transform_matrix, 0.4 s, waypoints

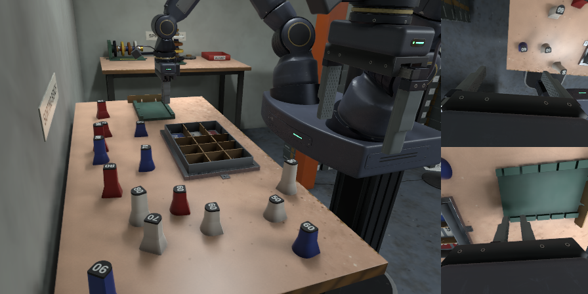R 433 -333 63, 0 0 -100, -1 -100 0, 22. L 341 400 229, 0 0 -100, 0 -100 0, 110. Base. Camera 644 700 364, -34 -85 -41, -93 35 5
right matrix: 1.000 -0.005 0.001 0.433 -0.005 -1.000 0.005 -0.333 0.001 -0.005 -1.000 0.063; gripper: 0.022
left matrix: 1.000 0.000 -0.002 0.341 0.000 -1.000 0.000 0.400 -0.002 0.000 -1.000 0.229; gripper: 0.110
base: 0.000 0.000 0.000

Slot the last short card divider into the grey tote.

right matrix: 1.000 -0.004 0.000 0.460 -0.004 -1.000 -0.003 -0.487 0.000 0.003 -1.000 0.064
left matrix: 1.000 0.000 -0.001 0.341 0.000 -1.000 0.001 0.399 -0.001 -0.001 -1.000 0.229
